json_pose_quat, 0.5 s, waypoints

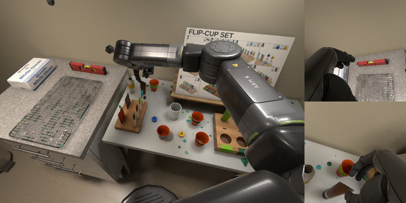R 597 -135 153, 1 -1 -100, 62 -79 2, 28, tips 15 25 124, 24 68 126, 6 69 125, -10 40 66, -21 39 60. L 582 93 513, 0 0 -100, -100 0 0, 96, tips 15 12 123, 21 -106 124, 4 -106 125, -13 -107 122, -28 -104 102. Base. Head -17 50. Camera 71 -23 617, 61 -19 -77, -29 -96 0
{"right": {"position": [0.597, -0.135, 0.153], "rotation": [0.008, 0.945, 0.327, 0.002], "gripper": 0.028, "thumb": [0.015, 0.025, 0.124], "index": [0.024, 0.068, 0.126], "middle": [0.006, 0.069, 0.125], "ring": [-0.010, 0.040, 0.066], "little": [-0.021, 0.039, 0.060]}, "left": {"position": [0.582, 0.093, 0.513], "rotation": [0.000, 0.707, -0.707, 0.000], "gripper": 0.096, "thumb": [0.015, 0.012, 0.123], "index": [0.021, -0.106, 0.124], "middle": [0.004, -0.106, 0.125], "ring": [-0.013, -0.107, 0.122], "little": [-0.028, -0.104, 0.102]}, "base": [0.000, 0.000, 0.000], "head": [-0.298, 0.872]}

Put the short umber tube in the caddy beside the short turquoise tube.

{"right": {"position": [0.597, -0.136, 0.107], "rotation": [0.008, 0.945, 0.327, 0.001], "gripper": 0.029, "index": [0.024, 0.069, 0.126], "ring": [-0.010, 0.040, 0.065]}, "left": {"rotation": [0.000, 0.707, -0.707, -0.001]}, "head": [-0.297, 0.870]}
